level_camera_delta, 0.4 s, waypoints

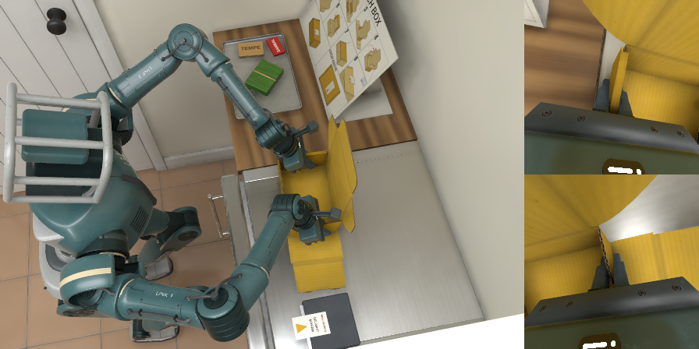R 126 1242 455, 48 88 6, 11 1 -99, 8. L 97 1239 653, 52 85 6, 11 0 -99, 9. Base. Camera 1262, -3 89 45, 100 3 0

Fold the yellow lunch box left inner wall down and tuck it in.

R495443495498500511501 L502518502501499500499 B500500500
